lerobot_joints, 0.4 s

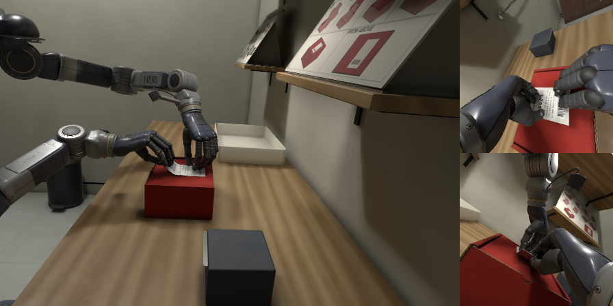R joints 13 21 -72 102 -57 -64 69, 523 30 915, 77 3 -64, 64 3 77, 0, tips 15 40 123, 21 51 125, 4 51 124, -12 49 121, -28 50 109. L joints 27 81 -81 70 91 -60 -15, 589 42 908, -6 -4 -100, -58 81 0, 21, tips 15 -29 125, 21 -64 126, 4 -65 125, -12 -66 121, -27 -68 109. Torso joints 516. Base. Camera 599 -745 1193, 11 95 -30, 99 -9 9
{"right_j1.pos": 13.0, "right_j2.pos": 21.0, "right_j3.pos": -71.9, "right_j4.pos": 101.8, "right_j5.pos": -56.9, "right_j6.pos": -64.1, "right_j7.pos": 69.0, "right_grip.pos": 0, "right_thumb_x.pos": 14.9, "right_thumb_y.pos": 39.6, "right_thumb_z.pos": 123.5, "right_index_x.pos": 20.6, "right_index_y.pos": 51.2, "right_index_z.pos": 124.9, "right_middle_x.pos": 3.7, "right_middle_y.pos": 51.2, "right_middle_z.pos": 124.3, "right_ring_x.pos": -11.9, "right_ring_y.pos": 49.5, "right_ring_z.pos": 120.8, "right_little_x.pos": -27.8, "right_little_y.pos": 49.6, "right_little_z.pos": 109.3, "left_j1.pos": 27.3, "left_j2.pos": 80.9, "left_j3.pos": -81.4, "left_j4.pos": 70.0, "left_j5.pos": 91.0, "left_j6.pos": -59.7, "left_j7.pos": -14.7, "left_grip.pos": 22, "left_thumb_x.pos": 14.6, "left_thumb_y.pos": -28.8, "left_thumb_z.pos": 124.5, "left_index_x.pos": 21.0, "left_index_y.pos": -64.5, "left_index_z.pos": 125.7, "left_middle_x.pos": 4.1, "left_middle_y.pos": -64.6, "left_middle_z.pos": 125.3, "left_ring_x.pos": -12.1, "left_ring_y.pos": -65.8, "left_ring_z.pos": 121.4, "left_little_x.pos": -27.5, "left_little_y.pos": -67.6, "left_little_z.pos": 109.2, "t1.pos": 516.5, "forward.pos": 0.0, "left.pos": 0.0, "turn_left.pos": 0.0}

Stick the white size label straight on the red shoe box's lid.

{"right_j1.pos": 12.9, "right_j2.pos": 21.1, "right_j3.pos": -71.8, "right_j4.pos": 101.8, "right_j5.pos": -56.8, "right_j6.pos": -64.1, "right_j7.pos": 69.0, "right_grip.pos": 0, "right_thumb_x.pos": 13.9, "right_thumb_y.pos": 46.6, "right_thumb_z.pos": 121.5, "right_index_x.pos": 20.2, "right_index_y.pos": 45.5, "right_index_z.pos": 122.7, "right_middle_x.pos": 4.0, "right_middle_y.pos": 47.9, "right_middle_z.pos": 122.6, "right_ring_x.pos": -11.8, "right_ring_y.pos": 49.4, "right_ring_z.pos": 120.8, "right_little_x.pos": -27.8, "right_little_y.pos": 48.6, "right_little_z.pos": 109.3, "left_j1.pos": 27.1, "left_j2.pos": 79.6, "left_j3.pos": -81.8, "left_j4.pos": 69.6, "left_j5.pos": 90.2, "left_j6.pos": -58.8, "left_j7.pos": -15.1, "left_grip.pos": 21, "left_thumb_x.pos": 14.5, "left_thumb_y.pos": -29.3, "left_thumb_z.pos": 124.6, "left_index_x.pos": 21.0, "left_index_y.pos": -64.3, "left_index_z.pos": 125.9, "left_middle_x.pos": 4.1, "left_middle_y.pos": -64.6, "left_middle_z.pos": 125.2, "left_ring_x.pos": -12.1, "left_ring_y.pos": -65.9, "left_ring_z.pos": 121.4, "left_little_x.pos": -27.5, "left_little_y.pos": -67.2, "left_little_z.pos": 109.1, "t1.pos": 516.4, "forward.pos": 0.0, "left.pos": -0.1, "turn_left.pos": 0.0}
